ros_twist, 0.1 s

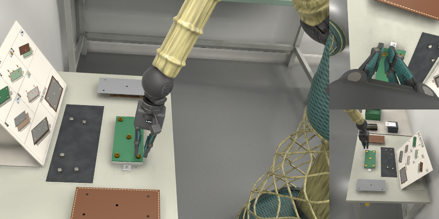R 753 -160 80, 15 2 -99, 85 -52 12, 14. Base. Camera 1141 586 918, -40 -66 -63, -89 45 9

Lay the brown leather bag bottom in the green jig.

twist: {linear: {x: -0.012, y: 0.063, z: 0.026}, angular: {x: 0.11, y: -0.68, z: 0.00}}
gripper: {position: 0.014}
cmd_vel: {linear: {x: 0.000, y: 0.000}, angular: {z: 0.00}}
